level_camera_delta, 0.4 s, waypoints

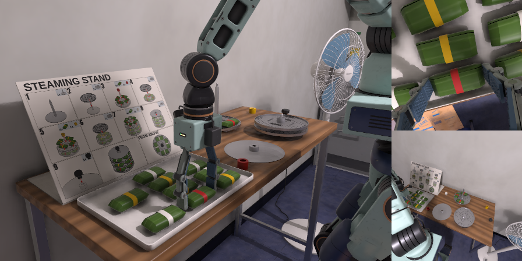R 7 352 619, 0 100 0, 66 0 75, 89. Base. Camera 379, 0 31 95, 100 -1 0

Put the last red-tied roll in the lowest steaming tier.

R500486501500500500495
